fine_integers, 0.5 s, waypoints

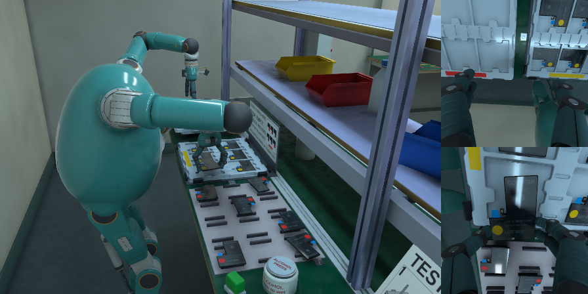R 321 -76 55, 4 0 -100, 99 13 4, 71, tips 0 -47 146, 12 41 147, -12 41 146. L 315 318 211, 0 1 -100, 0 -100 -1, 126, tips 0 75 145, 12 -74 147, -12 -74 147. Base. Camera 47 -1344 709, 22 89 -40, 97 -23 1
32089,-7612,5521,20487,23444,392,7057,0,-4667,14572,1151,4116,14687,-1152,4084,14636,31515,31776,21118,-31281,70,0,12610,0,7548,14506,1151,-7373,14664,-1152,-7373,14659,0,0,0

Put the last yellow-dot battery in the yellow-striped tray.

31927,-5869,4399,21161,21388,203,5557,0,-3764,14547,1151,3344,14643,-1151,3342,14559,31498,31768,21091,-31292,66,4,12610,0,7543,14560,1151,-7343,14656,-1152,-7296,14658,0,16,-1
